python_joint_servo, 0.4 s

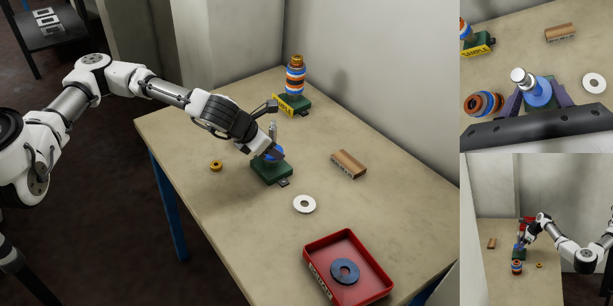R joints -49 88 90 123 -52 -77 109, 777 -99 82, 62 -7 -78, -11 -99 0, 56. Torso joints 630. Base. Camera 307 -588 716, 41 59 -69, 80 -60 -4
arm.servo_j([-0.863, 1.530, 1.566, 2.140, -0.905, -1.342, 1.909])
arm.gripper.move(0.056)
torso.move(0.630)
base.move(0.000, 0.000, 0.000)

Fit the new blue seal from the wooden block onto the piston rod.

arm.servo_j([-0.860, 1.550, 1.567, 2.133, -0.937, -1.335, 1.909])
arm.gripper.move(0.076)
torso.move(0.628)
